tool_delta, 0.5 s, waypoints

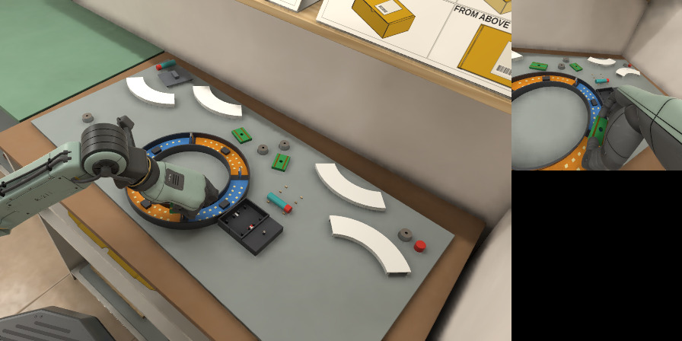R -123 688 556, -11 96 25, 99 10 4, 28, tips 23 24 130, 22 88 130, 8 54 76, -14 52 67. Base. Camera 1510, 4 72 69, 100 -5 0

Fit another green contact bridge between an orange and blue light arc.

R498501508501499500485t501510497i501491497m500500500r500500500 B500500500
